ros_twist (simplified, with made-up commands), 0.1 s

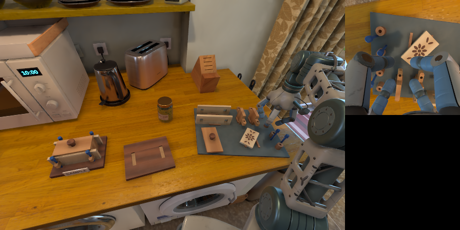R 601 -52 144, 0 0 -100, 34 94 0, 47, tips 0 -33 158, 33 0 157, 0 33 157, -33 0 157. Base. Head 21 45. Camera 16 192 624, 66 25 -71, 36 -93 0

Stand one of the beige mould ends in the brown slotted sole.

twist: {linear: {x: 0.103, y: 0.136, z: -0.045}, angular: {x: 0.00, y: -0.01, z: -0.16}}
gripper: {position: 0.047}
thumb: {thumb_x: 0.000, thumb_y: 0.000, thumb_z: 0.000}
index: {index_x: 0.000, index_y: 0.000, index_z: 0.000}
middle: {middle_x: 0.000, middle_y: 0.000, middle_z: 0.000}
ring: {ring_x: 0.000, ring_y: 0.000, ring_z: 0.000}
cmd_vel: {linear: {x: 0.000, y: 0.000}, angular: {z: 0.00}}
head: {pan: 0.00, tilt: 0.00}
